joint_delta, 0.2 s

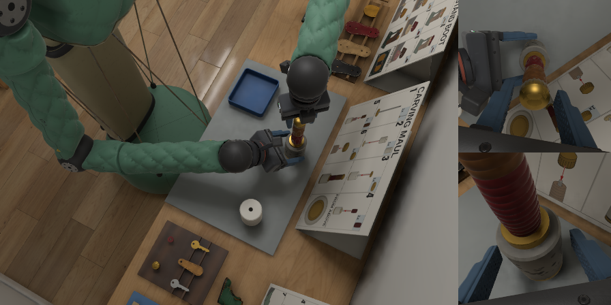R joints 0 14 -14 113 -137 61 -34, 685 -75 63, 52 64 -57, 78 -63 0, 78. L joints 73 23 -86 104 -106 91 -151, 691 -67 227, 0 0 -100, 78 63 0, 46. Torso joints 857. Camera 808 -526 1213, -23 29 -93, 89 45 -8

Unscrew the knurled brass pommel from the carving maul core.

R504495494488496493497500 L499501499500498498500500
